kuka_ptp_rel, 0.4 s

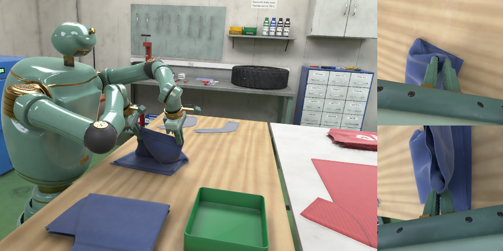R joints 90 17 -77 131 94 -109 146, 389 44 139, 33 39 -86, 3 -91 -41, 5. L joints 122 -3 -113 70 139 -114 100, 560 29 147, 12 37 -92, -6 -92 -38, 11. Torso joints 231. Base. Camera 794 -1039 525, -18 94 -28, 98 20 5

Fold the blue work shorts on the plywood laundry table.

R: PTP_REL {A1 -9.94, A2 6.83, A3 0.80, A4 5.00, A5 -11.61, A6 6.32, A7 -8.04}
R: GRIP(2.5)
L: PTP_REL {A1 -3.54, A2 -6.72, A3 -3.33, A4 -5.80, A5 -0.43, A6 -1.44, A7 1.69}
L: GRIP(5.9)
